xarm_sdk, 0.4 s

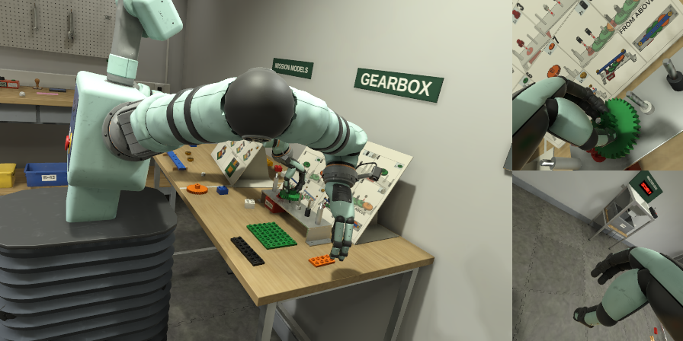R 367 -492 160, 0 0 -100, -57 -82 0, 46, tips 13 10 104, 20 69 105, 5 68 105. L 555 -75 94, 0 0 -100, -100 -7 0, 19, tips 13 -21 105, 20 -53 105, 5 -53 105. Base. Camera -64 -907 466, 47 83 -30, 88 -46 13
right.set_servo_cartesian([366.9, -491.8, 160.1, -179.8, 0.0, -34.9])
right.set_gripper_position(480)
right.move_thumb(12.5, 10.3, 104.4)
right.move_index(20.3, 68.5, 105.0)
right.move_middle(5.0, 68.4, 105.1)
left.set_servo_cartesian([555.5, -75.0, 93.5, 180.0, 0.2, -86.1])
left.set_gripper_position(199)
left.move_thumb(13.1, -21.5, 104.6)
left.move_index(20.4, -52.8, 105.4)
left.move_middle(5.0, -53.0, 105.2)
base.move(0.0, 0.0, 0.0)

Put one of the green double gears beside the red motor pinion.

right.set_servo_cartesian([366.6, -491.7, 160.3, -179.8, -0.1, -34.9])
right.set_gripper_position(484)
right.move_thumb(12.9, 10.1, 104.9)
right.move_index(20.3, 68.6, 104.9)
right.move_middle(5.0, 68.2, 105.1)
left.set_servo_cartesian([555.4, -75.2, 83.7, 180.0, 0.2, -86.2])
left.set_gripper_position(42)
left.move_thumb(14.8, -32.3, 101.6)
left.move_index(18.4, -47.0, 103.9)
left.move_middle(5.1, -49.0, 103.7)
base.move(0.0, 0.2, 0.0)
